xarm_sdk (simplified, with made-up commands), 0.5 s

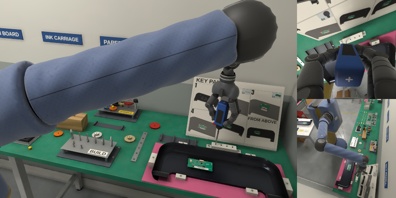R 768 -707 160, -2 -2 -100, -34 -94 2, 36, tips 0 -28 176, 15 30 178, -15 30 178. Base. Camera -143 -681 680, 84 29 -45, 33 -94 2
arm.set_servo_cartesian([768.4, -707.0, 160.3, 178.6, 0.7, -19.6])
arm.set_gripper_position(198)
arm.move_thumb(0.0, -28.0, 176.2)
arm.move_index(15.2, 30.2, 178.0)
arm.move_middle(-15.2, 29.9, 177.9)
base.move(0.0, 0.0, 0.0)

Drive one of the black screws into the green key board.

arm.set_servo_cartesian([768.3, -707.2, 159.3, 178.6, 0.7, -19.6])
arm.set_gripper_position(116)
arm.move_thumb(0.0, -1.8, 166.1)
arm.move_index(15.2, 6.4, 170.1)
arm.move_middle(-15.2, 7.1, 170.8)
